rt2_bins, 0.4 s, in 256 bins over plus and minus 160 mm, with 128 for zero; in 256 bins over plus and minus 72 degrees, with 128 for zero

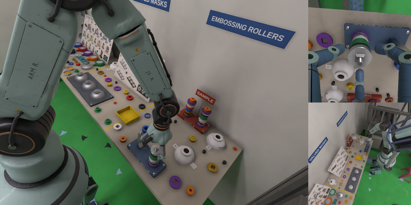R 315 -189 130, 0 -1 -100, 44 90 -1, 61, tips 0 -39 146, 34 20 146, -33 19 147. Base. Camera 24 -400 678, 57 51 -65, 73 -67 11

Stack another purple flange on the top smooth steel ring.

0 128 126 145 128 128 128 140 128 128 128 127 128 128 128 128 128 128 128 128
